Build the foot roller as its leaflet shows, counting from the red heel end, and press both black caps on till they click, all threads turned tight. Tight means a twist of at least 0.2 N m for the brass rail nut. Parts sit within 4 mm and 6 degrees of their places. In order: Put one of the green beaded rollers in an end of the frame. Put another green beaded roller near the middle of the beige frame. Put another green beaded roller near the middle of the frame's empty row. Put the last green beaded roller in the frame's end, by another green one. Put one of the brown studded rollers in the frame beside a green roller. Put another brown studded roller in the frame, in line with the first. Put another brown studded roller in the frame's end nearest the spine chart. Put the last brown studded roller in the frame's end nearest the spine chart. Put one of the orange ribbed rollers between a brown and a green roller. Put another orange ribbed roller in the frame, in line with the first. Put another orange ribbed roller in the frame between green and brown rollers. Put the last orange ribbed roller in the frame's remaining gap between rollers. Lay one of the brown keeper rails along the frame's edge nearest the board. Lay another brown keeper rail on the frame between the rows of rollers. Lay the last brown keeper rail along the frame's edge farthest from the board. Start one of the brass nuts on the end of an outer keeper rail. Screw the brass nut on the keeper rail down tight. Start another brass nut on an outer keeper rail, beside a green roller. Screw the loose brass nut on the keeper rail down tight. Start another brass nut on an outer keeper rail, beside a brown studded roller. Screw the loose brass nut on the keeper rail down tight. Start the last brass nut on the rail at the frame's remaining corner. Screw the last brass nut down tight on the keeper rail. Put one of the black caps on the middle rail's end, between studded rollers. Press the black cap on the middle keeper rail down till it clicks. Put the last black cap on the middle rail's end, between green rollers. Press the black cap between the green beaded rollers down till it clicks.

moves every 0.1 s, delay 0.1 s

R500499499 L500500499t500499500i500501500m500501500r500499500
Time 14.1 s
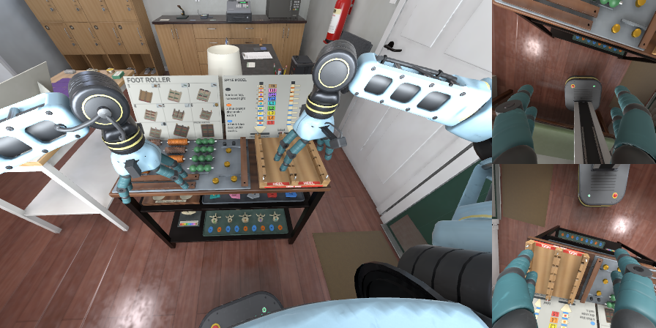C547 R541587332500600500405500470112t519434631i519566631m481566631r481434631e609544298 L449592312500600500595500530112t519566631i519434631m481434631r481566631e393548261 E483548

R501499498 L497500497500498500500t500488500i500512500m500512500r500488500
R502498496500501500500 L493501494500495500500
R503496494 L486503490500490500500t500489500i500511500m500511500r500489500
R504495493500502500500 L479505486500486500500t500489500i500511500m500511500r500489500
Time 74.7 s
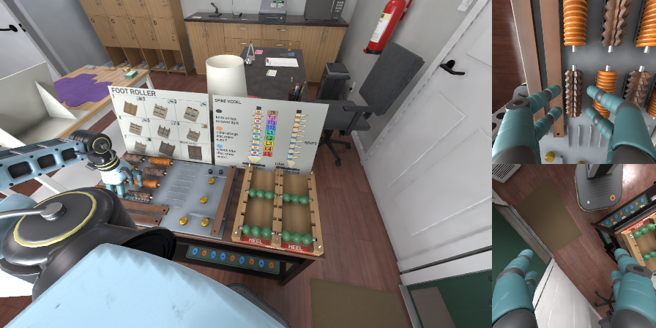C548 R603577246500600500426500567112t519434631i519566631m481566631r481434631e619549176 L399638338500600500516500599036t518526631i519474631m481474631r481526631e388552269 E533549

hold
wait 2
L502511499t500503500i500497500m500497500r500502500
L504521499
L503525499e500507508
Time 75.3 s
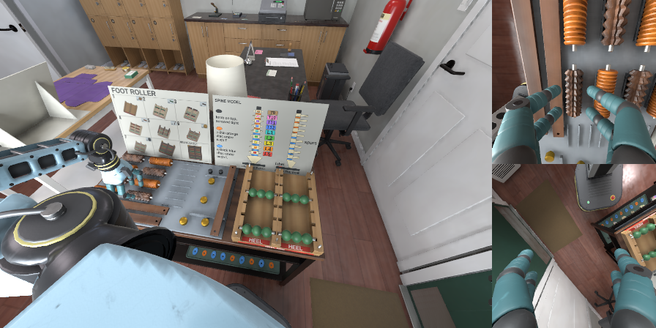C548 R603577246500600500426500567112t519434631i519566631m481566631r481434631e619549177 L400641338500600500516500599039t518528631i519472631m481472631r481527631e388553271 E533549

L502520500e500506506
L501513500
hold
L500503499
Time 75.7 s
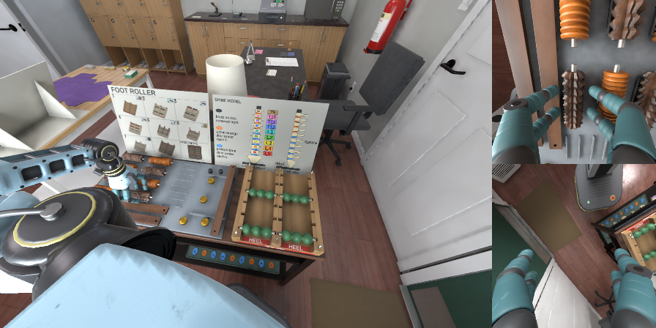C548 R603576246500600500426500567112t519434631i519566631m481566631r481434631e619549177 L400646339500600500515500599041t518529631i519471631m481471631r481528631e388554273 E533549

hold
L500500499
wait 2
Lt500496500i500504500m500505500r500495500
hold
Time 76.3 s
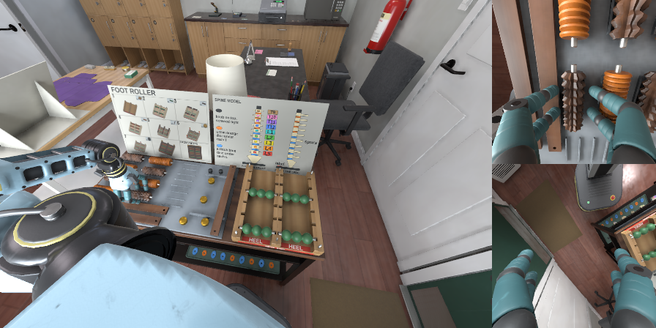C548 R603576246500600500426500567112t519434631i519566631m481566631r481434631e619549177 L400646339500600500516500599041t518529631i519471631m481471631r481528631e388554273 E533549

Lt500496500i500504500r500495500
Lt500496500i500504500m500505500r500495500
Lt500496500i500504500r500495500
Lt500496500i500504500m500499500r500499500
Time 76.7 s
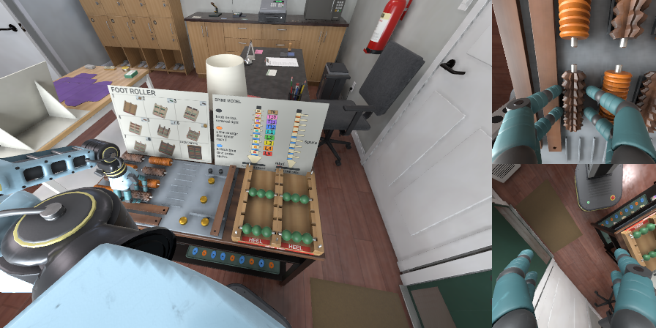C548 R603576246500600500426500567112t519434631i519566631m481566631r481434631e619549177 L400646339500600500516500599031t518523631i519476631m481476631r481523631e388554273 E533549

Lt500499500m500504499r500495499
L500498499t500495499i500510498m500511497r500489497
L500489499t501491497i500516495m500518494r500483494
L501476499t501490497r500483494
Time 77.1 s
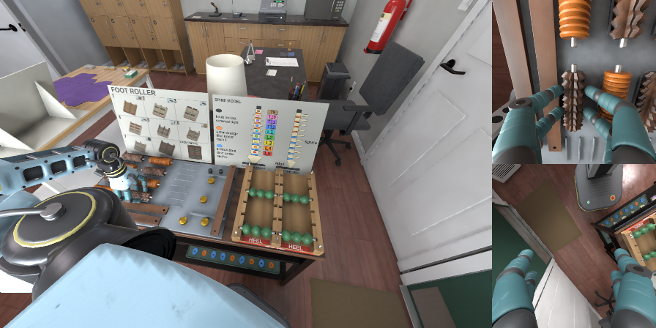C548 R603576246500600500426500567112t519434631i519566631m481566631r481434631e619549177 L400644338500600500515500599028t518522631i519477631m481477631r481522631e389554272 E533549

L507460499
L517452498t500491497i500515495e500493485
L535459497e500496492
L551473496e500499503
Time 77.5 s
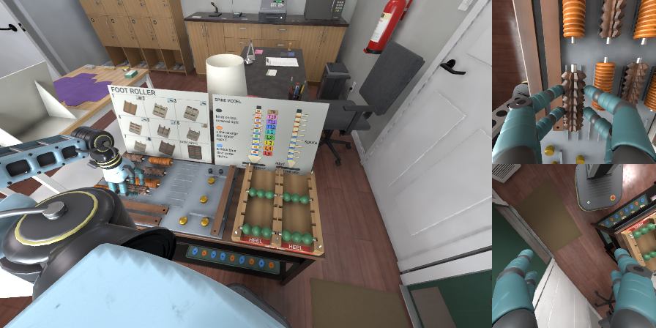C548 R603576246500600500426500567112t519434631i519566631m481566631r481434631e619549177 L408630338499600501516500599028t519522630i519477631m481477631r481522631e388551268 E533549

L562487495e501500516
L568495495e501502524
L570499494e503505532
L571499494e504506537
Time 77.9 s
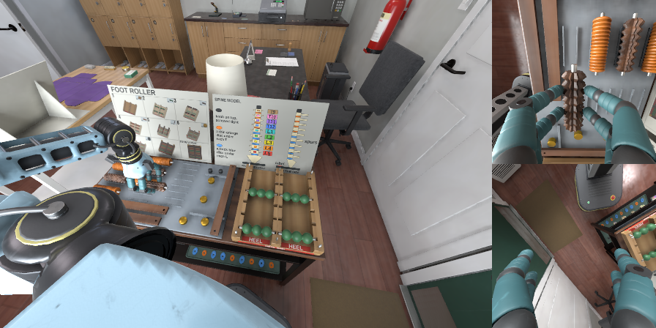C548 R603576246500600500426500567112t519434631i519566631m481566631r481434631e619549177 L430628337499600500515500599028t519522630i519477631m481477631r481522631e389551275 E533549

L570499493e508508543
L570499493
L569500492
L569500491
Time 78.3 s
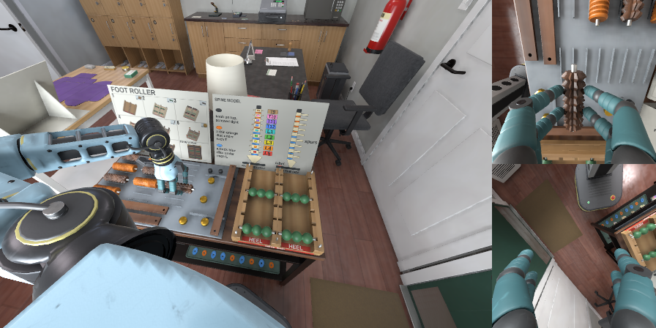C548 R603576246500600500426500567112t519434631i519566631m481566631r481434631e619549177 L454628335499600500515500599028t519522630i519477631m481477631r481522631e392554291 E533549

L569500487
L568499485
L568499481
L567499479
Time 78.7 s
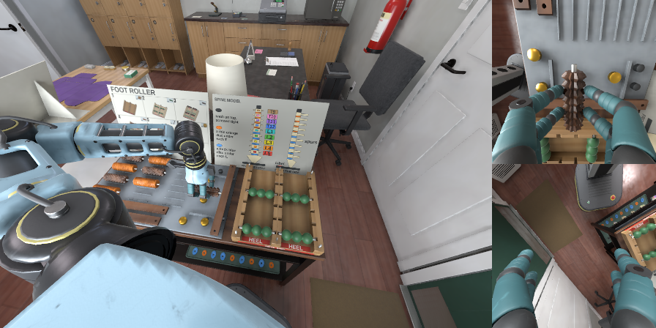C548 R603576246500600500426500567112t519434631i519566631m481566631r481434631e619549177 L477628330499600500515500599028t519522630i519477631m481477631r481522631e403558310 E533549

L566499476e551510550
L565499474e557508546
L563499473
L561500473
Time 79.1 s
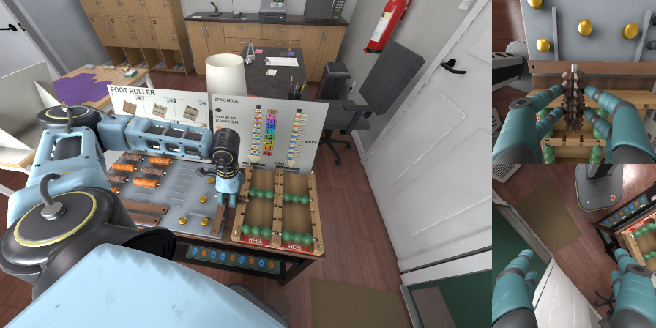C548 R603576246500600500426500567112t519434631i519566631m481566631r481434631e619549176 L499628321499600500515500599028t519522630i519477631m481477631r481522631e421562326 E533549

L553505476
L543510480
L528513487
L514513493
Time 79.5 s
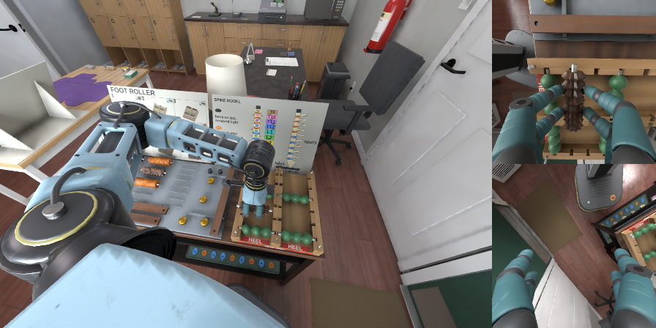C548 R603576246500600500426500567112t519434631i519566631m481566631r481434631e618549176 L513632315499600500515500599028t519522630i519477631m481477631r481522631e439566333 E533549

L504509497
L500505499
hold
hold
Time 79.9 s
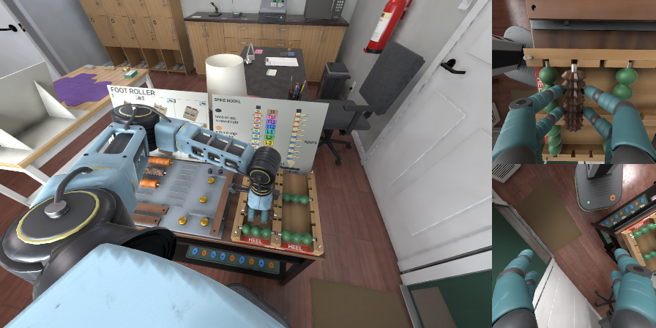C548 R603576246500600500426500567112t519434631i519566631m481566631r481434631e618549176 L513634315500600500515500599028t519522630i519477631m481477631r481522631e440567333 E533549

hold
hold
hold
Li501516494m501516495r501483494
L498500500
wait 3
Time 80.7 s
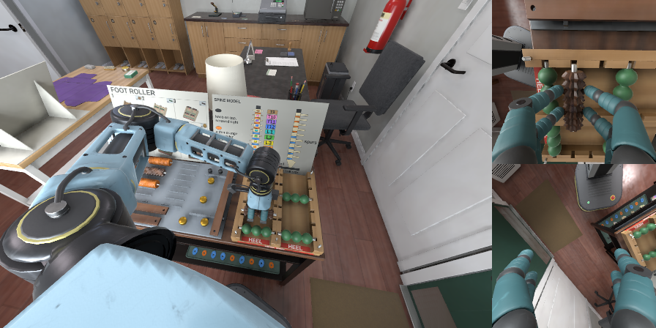C548 R603576246500600500426500567112t519434631i519566631m481566631r481434631e618549176 L513634315500600500516500599028t519522630i519478631m481477631r481522631e440567333 E533549

L500506499
L500513499
L500517499
L500518499
L499515499
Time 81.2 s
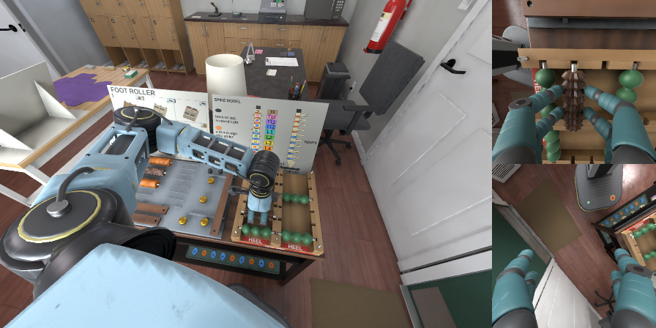C548 R603576246500600500426500567112t519434631i519566631m481566631r481434631e618549176 L513638315500600500516500599028t519522630i519478631m481477631r481522631e441569333 E533549

L499511499
L499506500
hold
hold
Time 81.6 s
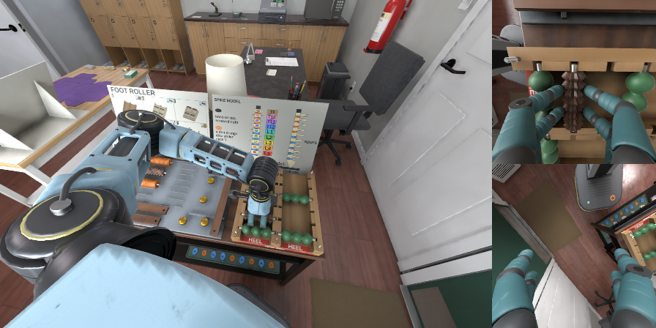C548 R603576246500600500426500567112t519434631i519566631m481566631r481434631e618549176 L513642315500600500516500599028t519522630i519478631m481477631r481522631e441570333 E533549

L499500499i501515495m501516496r501483494
Li501515495m501516496r501483494
Li501515495m501516495r501483494
Li501516495m501516495r501483494
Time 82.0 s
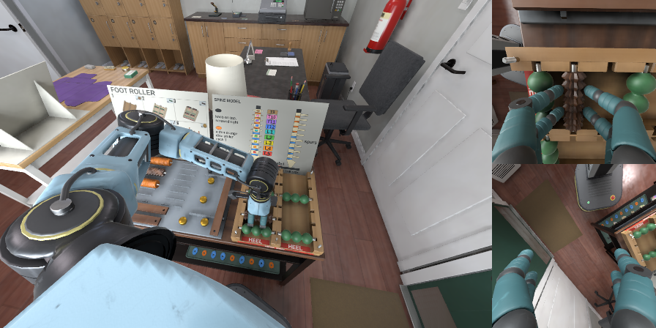C548 R603576246500600500426500567112t519434631i519566631m481566631r481434631e618549176 L513642315500600500515500599028t519522630i519478631m481477631r481522631e441570333 E533549

Li501516495m501516495r501483494
Lt500496499i501508498m501508498r501491498
Lt500499500i500500499m500500499r500499500
Lt500502500i500498500m500498500r500502500
Lt500502500i500498500m500498500r500502500
L499494500t500502500
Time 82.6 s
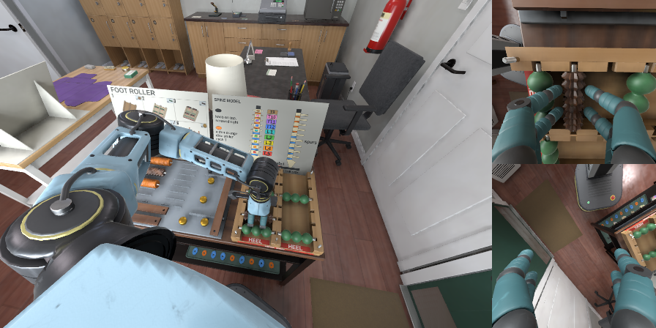C548 R603576246500600500426500567112t519434631i519566631m481566631r481434631e618549176 L513642315500600500516500599032t519524631i519475631m481475631r481524632e441570333 E533549

L499484500m500499500e499490502
L494472502m500499500r500502500
L484463507
L469466513t500501500i500499500
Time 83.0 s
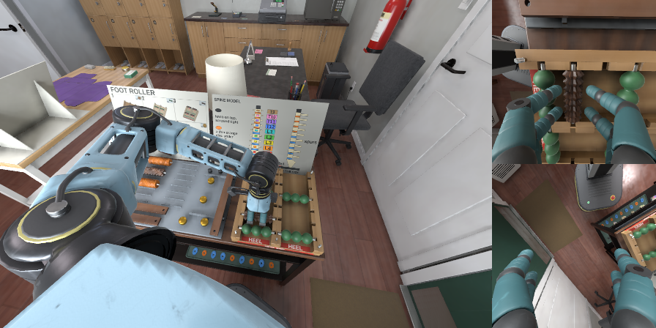C548 R603576246500600500426500567112t519434631i519566631m481566631r481434631e618549176 L512634316500600500515500599033t519525631i519475631m481474631r481525632e438566333 E533549

L453478520
L443490525
L437497527
L435500527
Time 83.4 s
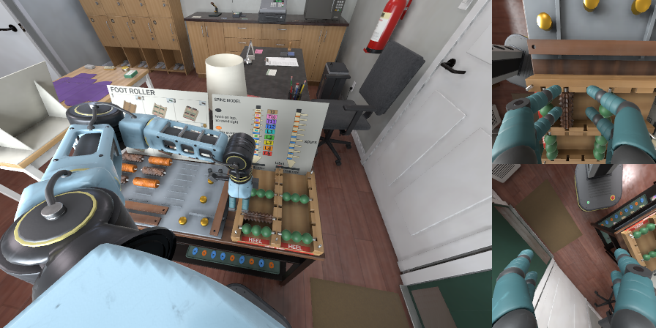C548 R603576246500600500426500567112t519434631i519566631m481566631r481434631e619549176 L495629324501600500516500599035t519526631i519474631m481474631r481526632e419562325 E533549

L434500526
L433500524
L433500522
L432500520
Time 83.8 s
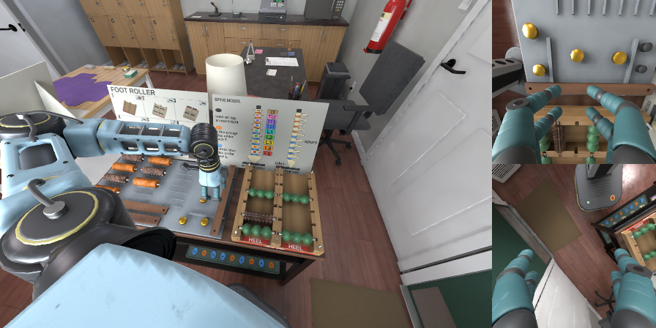C548 R603576246500600500426500567112t519434631i519566631m481566631r481434631e619549176 L470629333501600500516500599035t519526631i519474631m481474631r481526632e402558309 E533549

L432500519e469491451
L432500518
L432499516
L432499515
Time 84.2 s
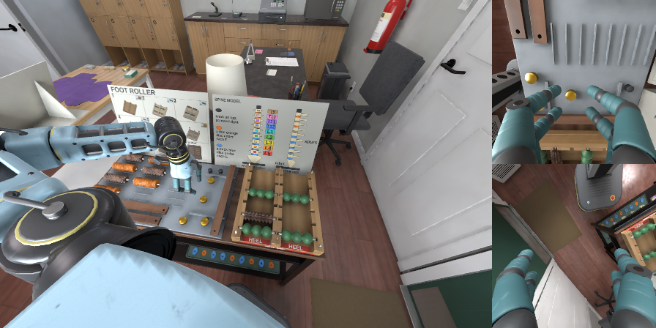C548 R603576246500600500426500567112t519434631i519566631m481566631r481434631e619549177 L450629339501600500516500599035t519526631i519474631m481474631r481526632e393554292 E533549

L431499516e488495463
L432500516
L432500516
L432500515
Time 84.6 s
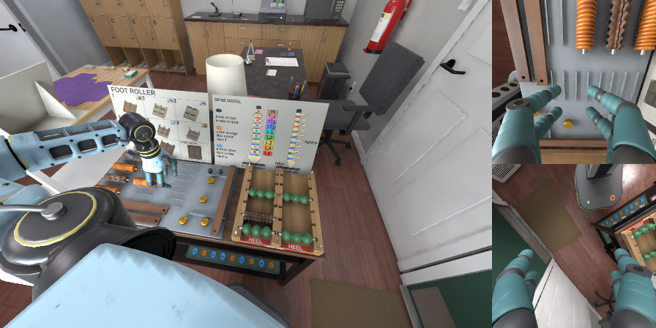C548 R603576246500600500426500567112t519434631i519566631m481566631r481434631e619549177 L427629344501600500516500599035t519526631i519474631m481474631r481526632e390553281 E533549

L432499515e498499488
L432499515e499501493
L432499515e499504496
L432499516
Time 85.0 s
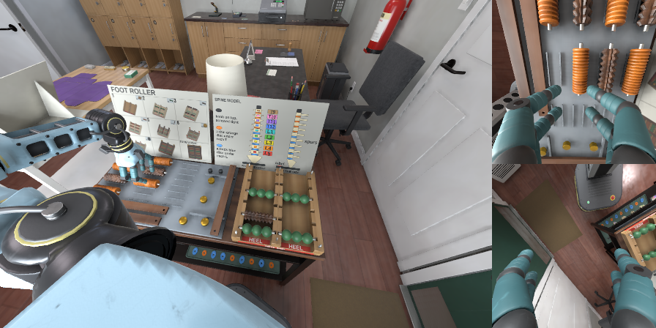C548 R603576246500600500426500567112t519434631i519566631m481566631r481434631e619549177 L401629350501600500516500599035t519526631i519474631m481474631r481526632e389553278 E533549

L433500516
L433500516
L434500516
L441506514501500501500e505508522
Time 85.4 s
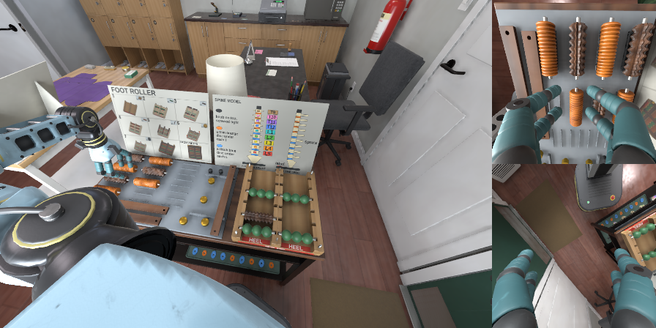C548 R603576246500600500426500567112t519434631i519566631m481566631r481434631e619549177 L379630356501600499516500599035t519526631i519474631m481474631r481526632e390554282 E533549

Re501502501 L453515511e506511524
L468520508
L483519505
L493514502
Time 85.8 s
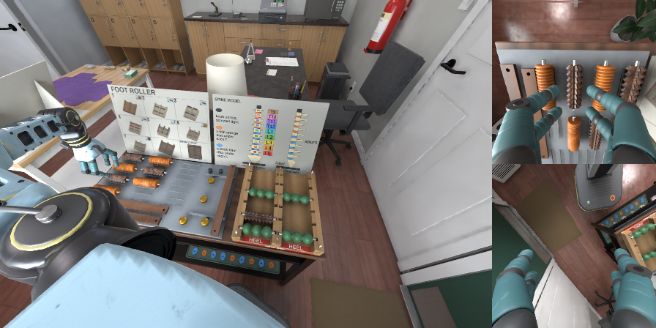C548 R603576246500600500426500567112t519434631i519566631m481566631r481434631e619549177 L368636358501600500516500599035t519526631i519474631m481474631r481526632e392557289 E533549

L499508500
hold
hold
hold
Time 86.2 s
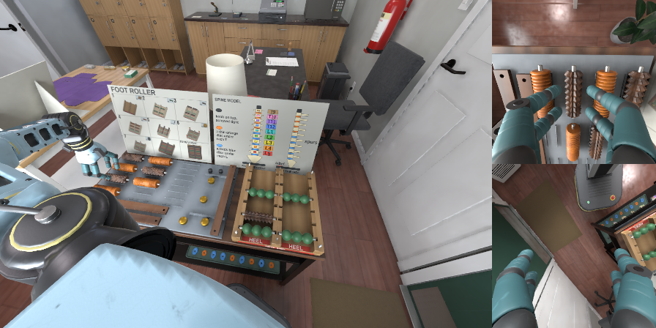C548 R603576246500600500426500567112t519434631i519566631m481566631r481434631e619549177 L368637359500600500516500599035t519526631i519474631m481474631r481526632e392557290 E533549

L500500499
hold
L501505499t500503500i500497500m500497500r500503499
L504516499
L505522498
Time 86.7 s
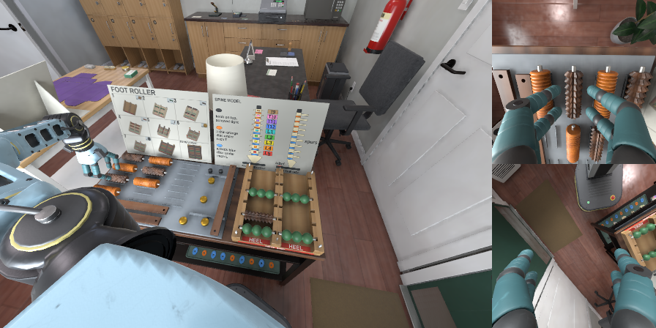C548 R603576246500600500426500567112t519434631i519566631m481566631r481434631e619549177 L368639359500600500516500599039t519528631i519473631m481472631r481528631e392557291 E533549

L504523498r500501500
L502517499
hold
L500504499
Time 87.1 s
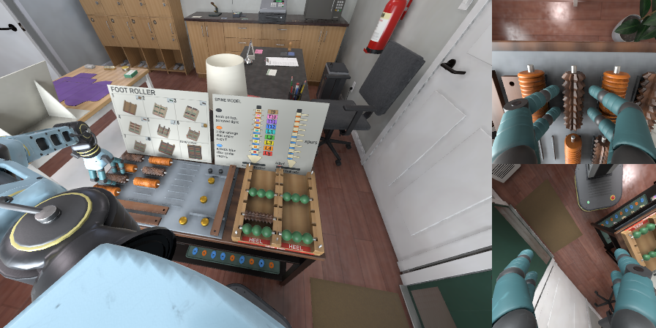C548 R603576246500600500426500567112t519434631i519566631m481566631r481434631e619549177 L369646358500600500516500599041t519528631i519472631m481471631r481529631e393558293 E533549

hold
hold
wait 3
L501499498
L501498498
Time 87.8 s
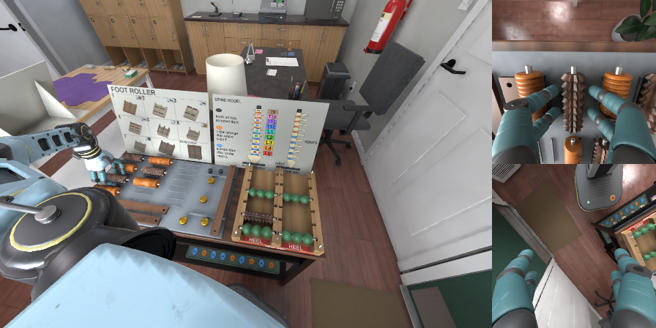C548 R603576246500600500426500567112t519434631i519566631m481566631r481434631e619549177 L369646358500600500516500599041t519528631i519472631m481471631r481529631e393558293 E533549

hold
hold
L501499499
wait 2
Lt500496500i500504500m500505500r500495500
hold
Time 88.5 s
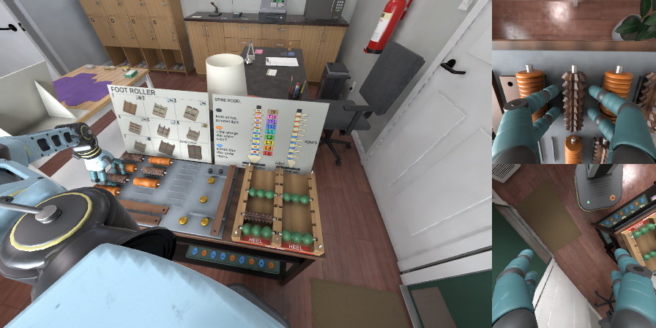C548 R603576246500600500426500567112t519434631i519566631m481566631r481434631e619549177 L369646358500600500516500599041t519528631i519472631m481472631r481529631e393558293 E533549

Lt500496500i500504500m500505500r500495500
Lt500496500i500504500m500505500r500495500
Lt500496500i500504500m500505500r500495500
Lt500501500i500504500m500501500r500501500
Lt500498500m500505499r500496499
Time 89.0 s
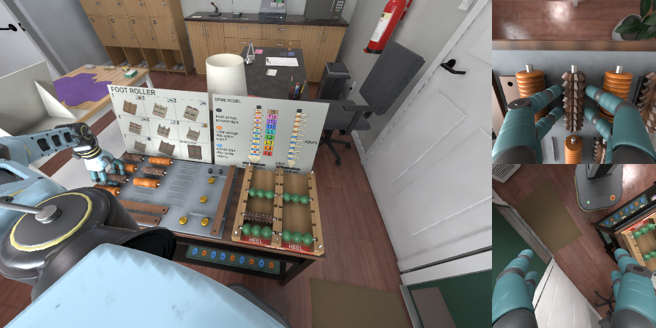C548 R603576246500600500426500567112t519434631i519566631m481566631r481434631e619549177 L369646358500600500516500599031t519524631i519477631m481477632r481524631e393558293 E533549

L500498499t500494499i500509498m500511497r500489497
L500488499t500489497i500514495m500517494r500482494
L502475499i500515495m500517494
L509459497t500490497i500515495e492493480
L518450494e491493474
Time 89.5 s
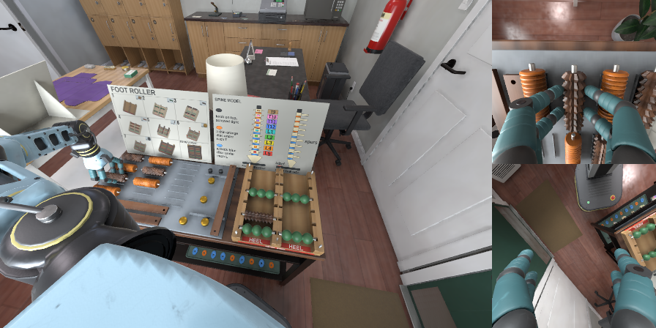C548 R603576246500600500426500567112t519434631i519566631m481566631r481434631e619549177 L370641358500600500516500599028t519522631i519478631m481478631r481522631e392557289 E533549

L535458489
L551473484
L562487481
L568495480
